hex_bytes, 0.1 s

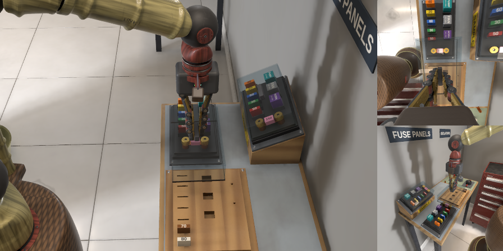R 18 766 823, 0 100 -1, 100 0 5, 11. Camera 906, 0 68 74, 100 0 0

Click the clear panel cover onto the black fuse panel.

9238047FE7FE7FE80FFFF
